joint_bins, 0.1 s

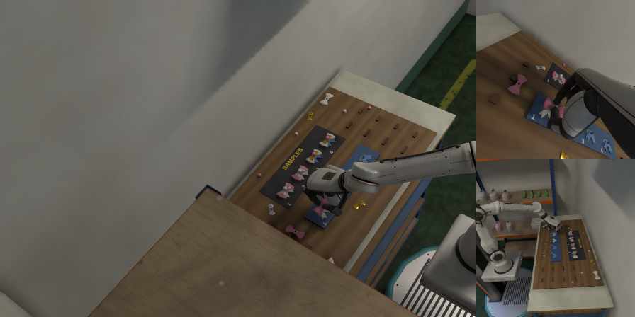R joints -33 -4 114 -45 51 40, 541 233 896, -1 -2 -100, 100 -6 0, 0, tips 24 51 155, 26 80 157, 9 64 89, -14 60 80, -31 60 72. Torso joints 318. Base. Camera 72 996 2332, 45 -42 -79, -78 -62 -12

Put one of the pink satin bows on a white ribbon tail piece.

128 128 128 128 128 128 0 128 128 128 128 128 128 128 128 128 128 128 128 128 128 128 128 128 128 128
